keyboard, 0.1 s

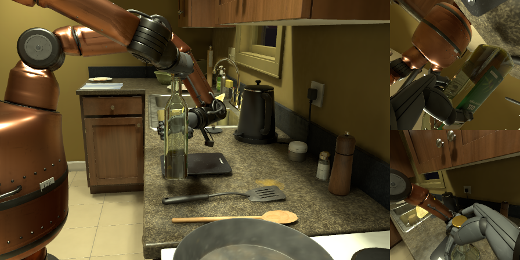R -57 106 857, -33 52 79, 92 -2 40, 0, tips 17 37 100, 17 48 102, 6 46 102, -8 37 46. L -49 272 842, -1 3 -100, 100 -2 -1, 55, tips 13 -5 104, 18 -72 105, 3 -72 105, -10 -72 102. Camera 434, 0 29 96, 100 -1 0

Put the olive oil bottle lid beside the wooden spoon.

R> a1 s1 q5 L> f1 e4 x15
